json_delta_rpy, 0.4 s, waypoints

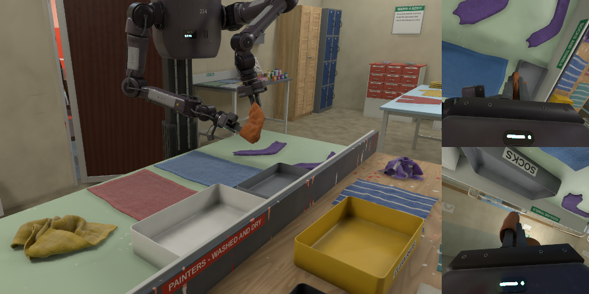R 491 55 192, 82 49 -30, -58 70 -43, 4. L 433 135 264, 21 20 -96, 77 57 28, 9. Base. Camera 1564 -671 562, -83 46 -31, 49 87 0

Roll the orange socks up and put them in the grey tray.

{"right": {"position": {"x": -0.1, "y": -0.5, "z": 0.0}, "rotation": {"roll": 14.0, "pitch": 8.2, "yaw": -4.2}, "grip": 0.05}, "left": {"position": {"x": -1.7, "y": -2.1, "z": -16.4}, "rotation": {"roll": -2.1, "pitch": -1.1, "yaw": -0.9}, "grip": 0.06}}
